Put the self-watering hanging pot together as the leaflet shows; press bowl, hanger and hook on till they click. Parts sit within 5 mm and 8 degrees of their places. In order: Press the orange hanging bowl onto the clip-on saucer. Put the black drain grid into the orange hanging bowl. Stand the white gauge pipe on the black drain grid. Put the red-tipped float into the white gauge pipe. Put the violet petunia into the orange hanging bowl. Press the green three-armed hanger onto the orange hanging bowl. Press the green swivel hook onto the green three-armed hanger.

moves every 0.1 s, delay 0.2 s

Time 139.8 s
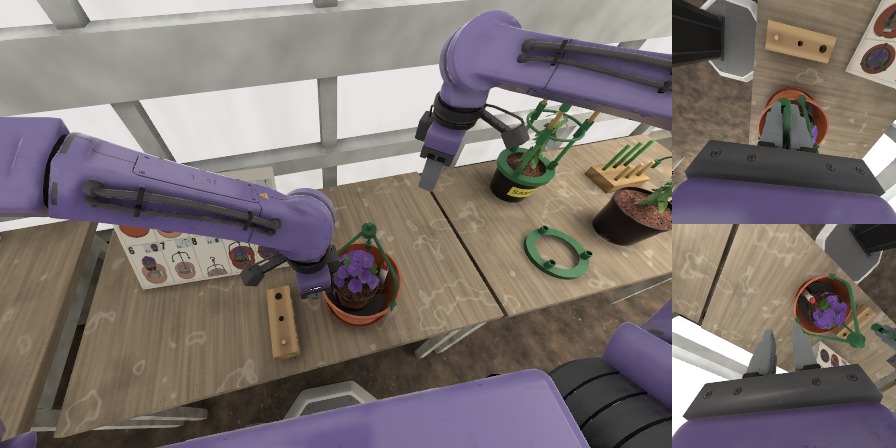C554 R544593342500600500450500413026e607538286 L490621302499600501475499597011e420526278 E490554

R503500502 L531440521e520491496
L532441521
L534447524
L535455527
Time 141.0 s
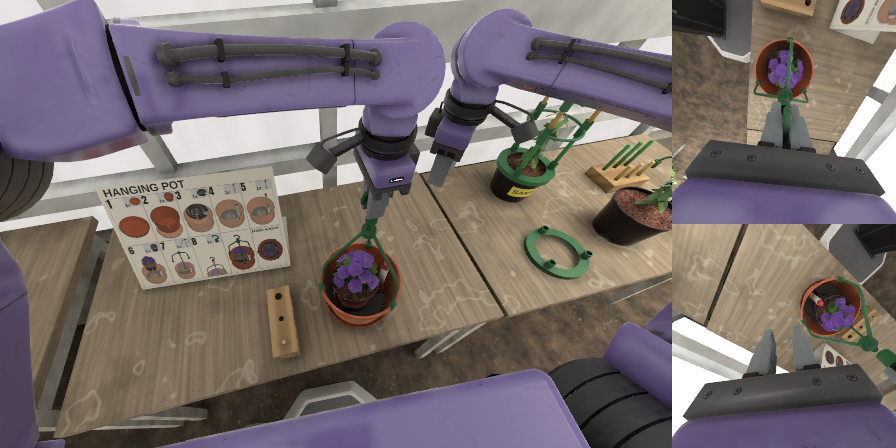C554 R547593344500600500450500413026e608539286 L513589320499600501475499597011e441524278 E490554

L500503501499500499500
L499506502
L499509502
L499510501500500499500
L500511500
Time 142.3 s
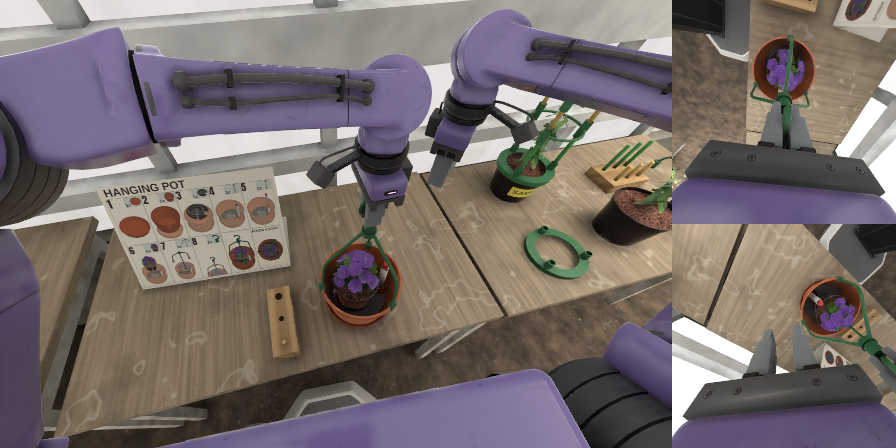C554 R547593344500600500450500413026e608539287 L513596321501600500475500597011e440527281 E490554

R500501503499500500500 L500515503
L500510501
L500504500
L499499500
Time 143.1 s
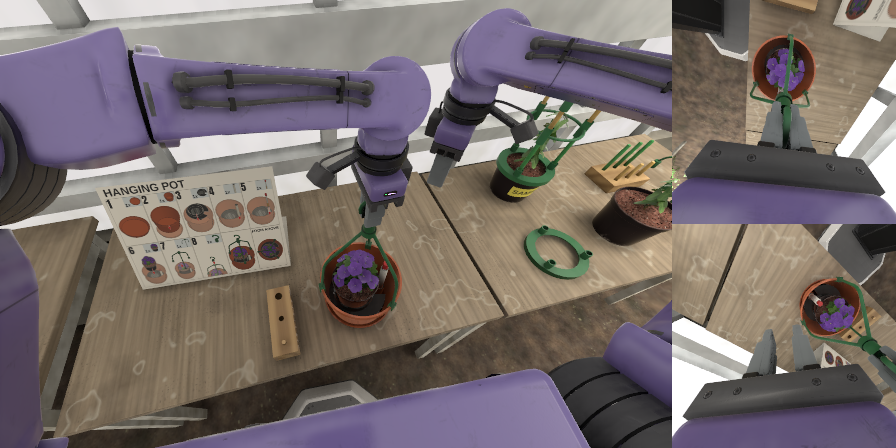C554 R547593344500600500450500413026e607539286 L513596320501600500475500597011e440526280 E490554

hold
hold
L500495500
hold
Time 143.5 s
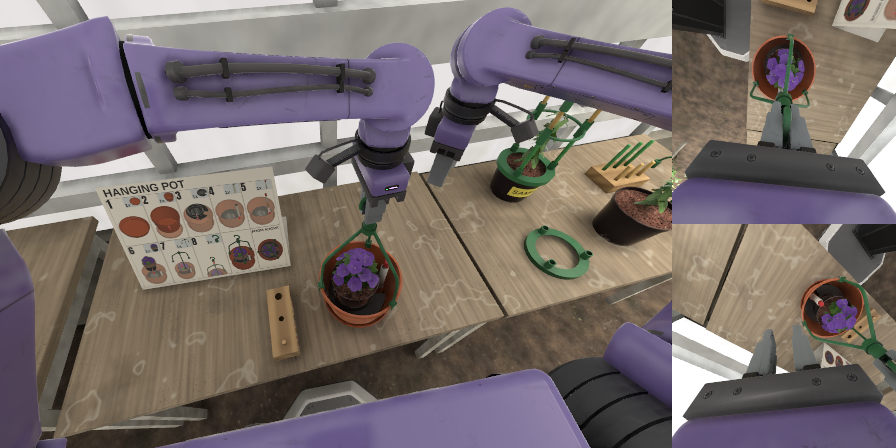C554 R547593344500600500450500413026e607539286 L513593320501600500475500597011e440525279 E490554

R500500499 L500496499
hold
hold
hold
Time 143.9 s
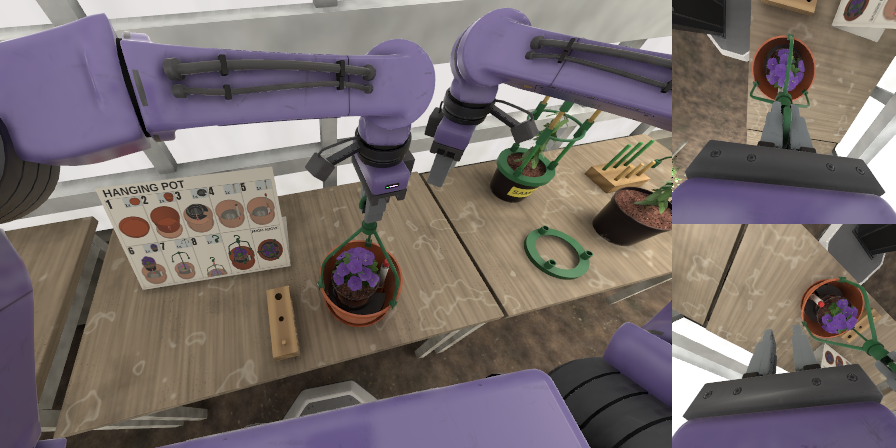C554 R547593344500600500450500413026e607539286 L513593320501600500475500597011e440525279 E490554

hold
hold
L500501499
L500504499
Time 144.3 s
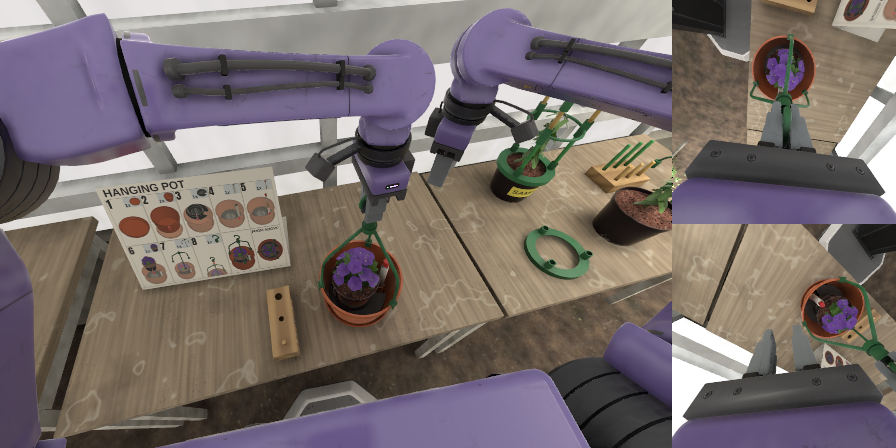C554 R547594344500600500450500413026e607539286 L513593320501600500475500597011e440525279 E490554

L500507499
L499507499
L499505499
L499503499e499504504
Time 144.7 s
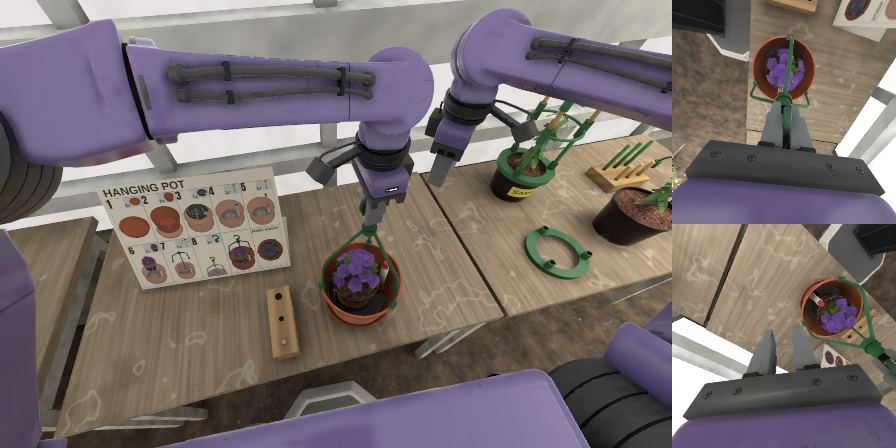C554 R547594344500600500450500413026e607539286 L513595320501600500475500597011e440525279 E490554

L500501500e499504503
hold
hold
hold
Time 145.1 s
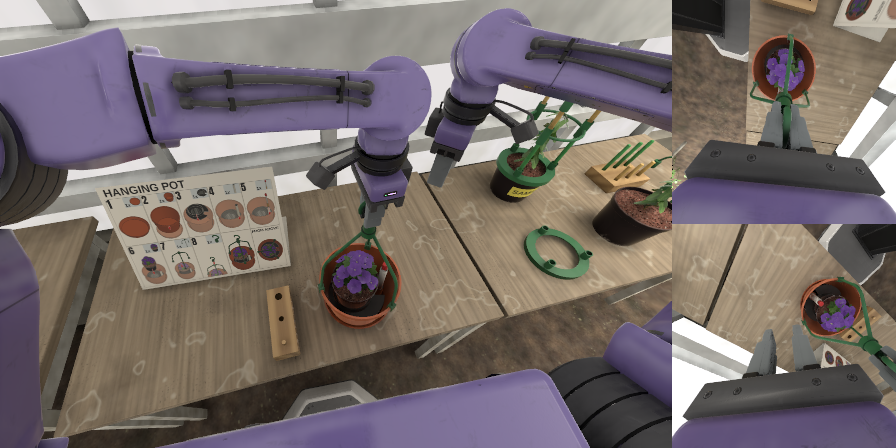C554 R547593344500600500450500413026e607539286 L513596320501600500475500597011e440526280 E490554

L500501499500500500515
hold
hold
hold
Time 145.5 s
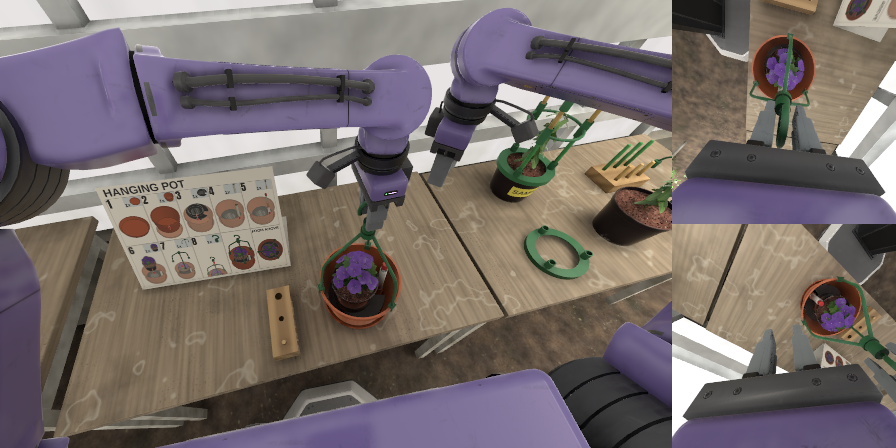C554 R547593344500600500450500413026e607539286 L513596320501600500475500597026e440527280 E490554

L499495500
L499486500
L500473500
L500459500
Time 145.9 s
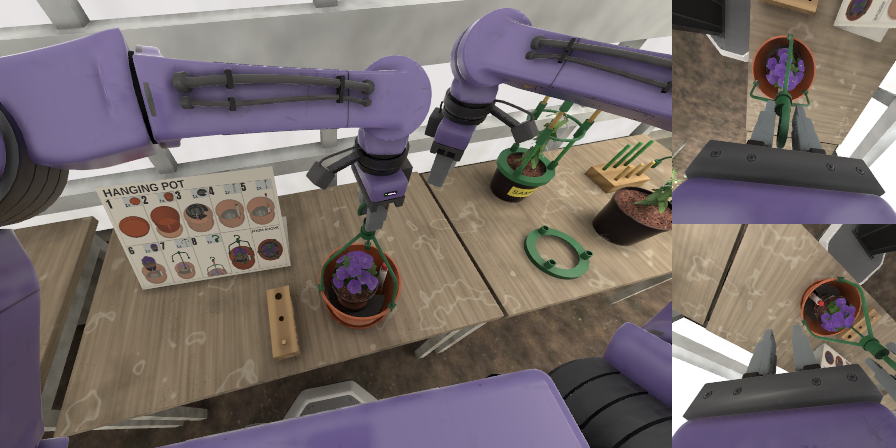C554 R547593344500600500450500413026e607539286 L513595320501600500475500597026e440526280 E490554

L500449500
L499443500
L499447499e506490489
L499456499e506493492
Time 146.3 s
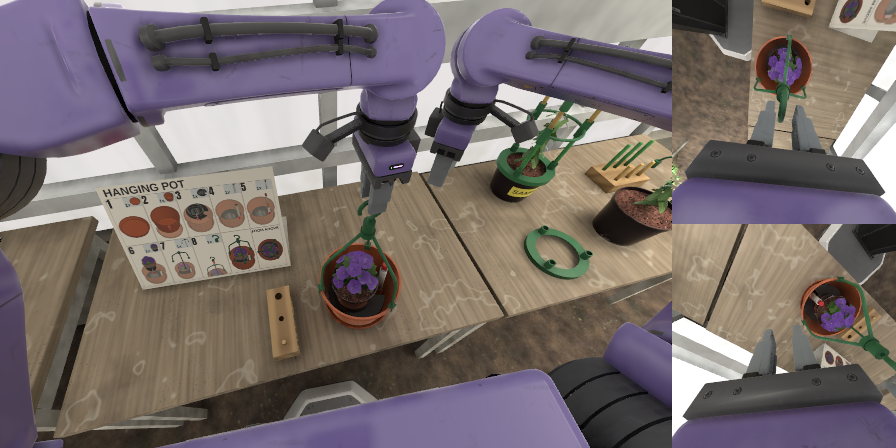C554 R547593344500600500450500413026e607539286 L513580321501600500475500597026e441522276 E490554

L500470499
L500483500
hold
hold
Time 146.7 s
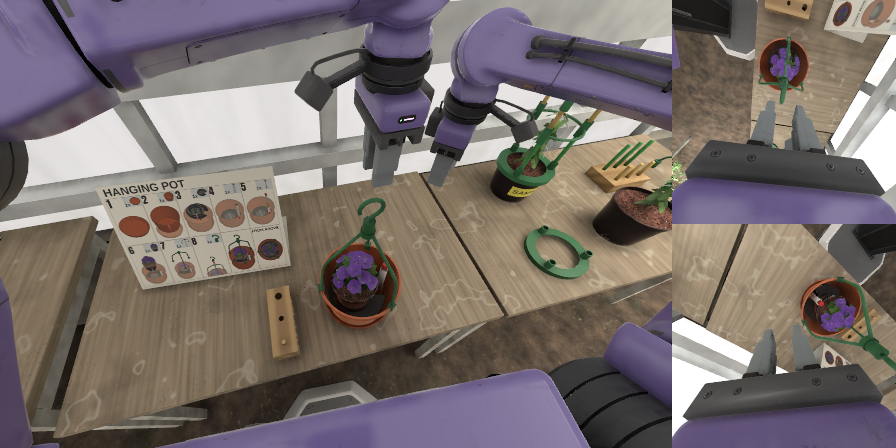C554 R547593344500600500450500413026e607539286 L513568320501600500475500597026e443520274 E490554

hold
hold
hold
hold
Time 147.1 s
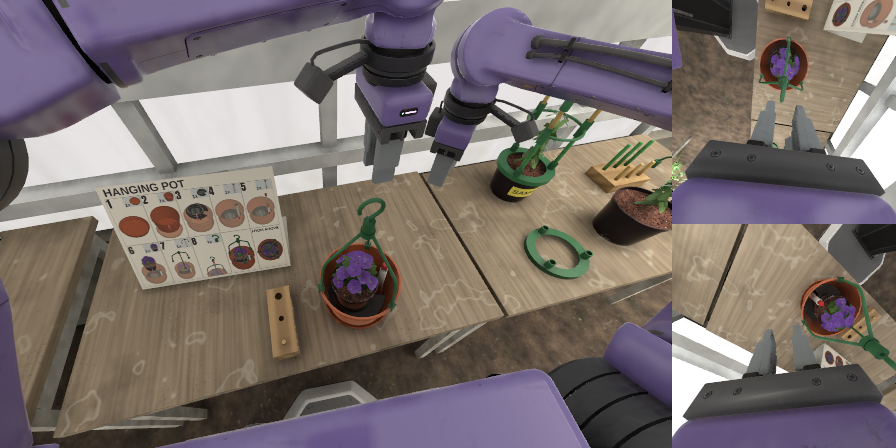C554 R547593344500600500450500413026e607539286 L512568320501600500475500597026e443520274 E490554

hold
hold
hold
hold
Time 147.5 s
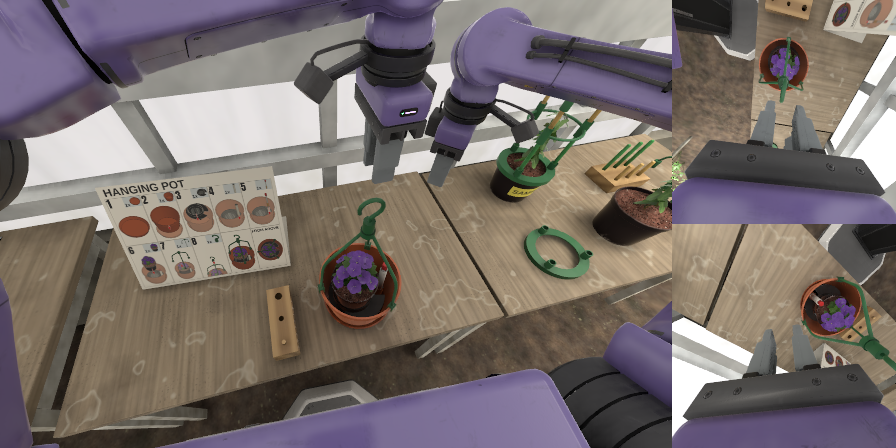C554 R547593344500600500450500413026e607539286 L512568320501600500475500597026e443520274 E490554

hold
hold
hold
hold
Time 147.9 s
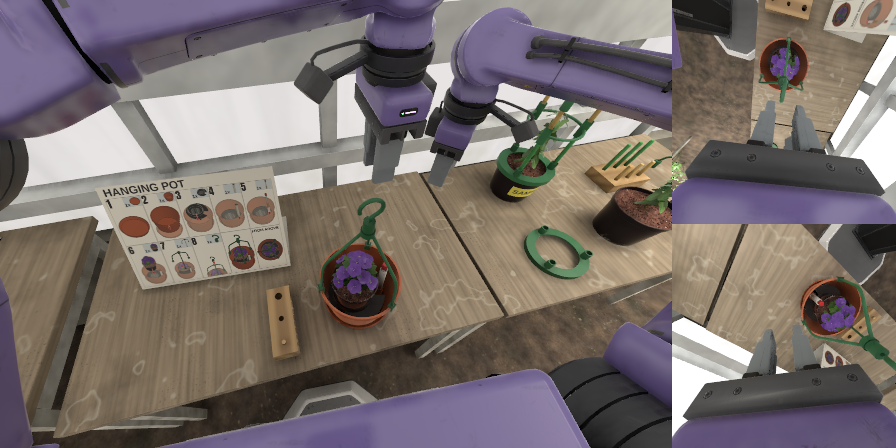C554 R547593344500600500450500413026e607539286 L512568320501600500475500597026e443520274 E490554

done
